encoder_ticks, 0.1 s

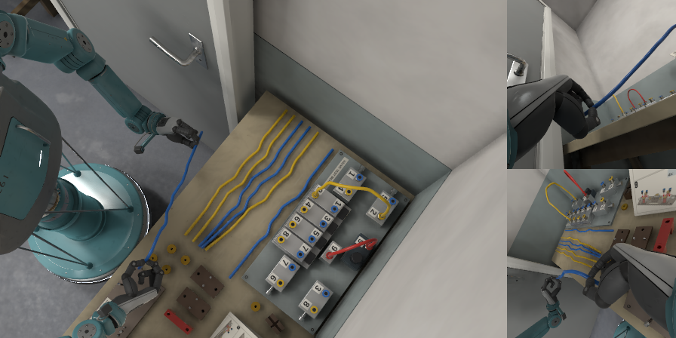R joints 34 55 -59 100 115 -28 40, 425 -118 130, -22 96 -17, 84 10 -53, 0, tips 17 39 107, 19 55 109, 7 45 63. L joints 12 27 -53 57 52 73 -2, 463 222 27, 93 -29 -21, -26 -14 -96, 0, tips 18 -40 106, 19 -56 108, 6 -45 63. Torso joints 360. Base. Camera 723 -169 1406, -7 25 -97, 98 22 -1
2436,2675,1375,3189,3362,1731,2504,0,17,39,107,19,55,109,7,45,63,2183,2351,1441,2694,2642,2883,2024,0,18,-40,106,19,-56,108,6,-45,63,360,0,0,2048

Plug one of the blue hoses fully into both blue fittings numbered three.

2382,2601,1460,3120,3462,1688,2371,0,22,67,83,26,27,83,7,45,63,2179,2277,1472,2599,2655,2994,2047,0,23,-68,83,26,-28,85,6,-45,63,360,0,0,2048
